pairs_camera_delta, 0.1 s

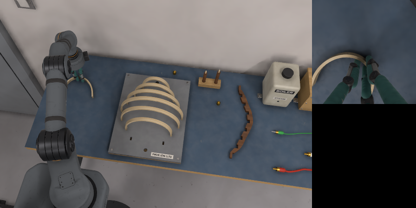R -384 -132 1649, 0 47 88, 23 -86 46, 16. Base. Camera 1400, 0 -47 -88

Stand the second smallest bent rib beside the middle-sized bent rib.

position x=+0 y=-2 z=-5 grip=-16
